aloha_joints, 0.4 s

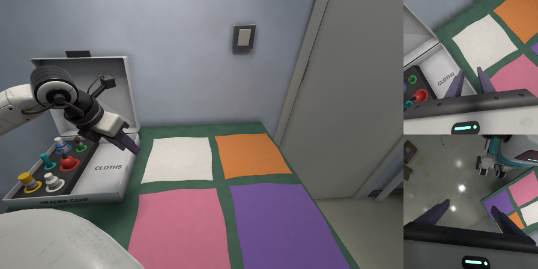R joints -10 146 44 79 146 -114 31, 345 -274 472, 0 0 -100, 0 100 0, 128. L joints 117 116 -99 134 -102 87 32, 331 484 143, 42 12 -90, 26 -97 0, 40. Torso joints 311. Base. Head 38 36. Camera 139 54 495, 64 50 -59, 61 -79 0
[2.035, 2.024, -1.733, 2.334, -1.788, 1.511, 0.557, 0.32, -0.173, 2.551, 0.774, 1.387, 2.546, -1.987, 0.541, 1.00, 0.311, 0.000, 0.000, 0.000, 0.662, 0.628]

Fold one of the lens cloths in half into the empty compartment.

[2.035, 1.884, -1.806, 2.428, -1.739, 1.423, 0.548, 0.34, -0.173, 2.549, 0.774, 1.393, 2.546, -1.984, 0.543, 1.00, 0.312, 0.000, 0.000, 0.000, 0.659, 0.627]
